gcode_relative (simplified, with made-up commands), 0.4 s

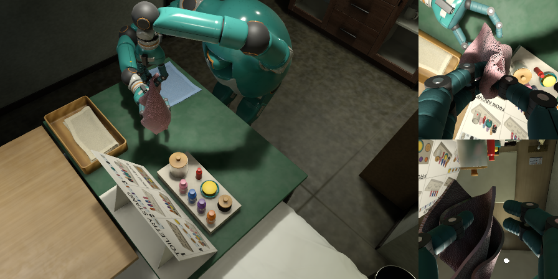R 527 77 150, 13 99 -4, -99 13 0, 34, tips 0 -26 145, 12 25 147, -12 25 146. L 539 79 332, 1 0 -100, -48 88 -1, 0, tips 0 9 146, 12 -5 146, -12 -5 148. Base. Camera 942 719 1057, -43 -40 -81, -73 68 5

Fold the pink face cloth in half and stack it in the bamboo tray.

T1 G91 G1 X2.5 Y21.8 Z-0.1 A1.4 B0.1 C-0.7 S35.6
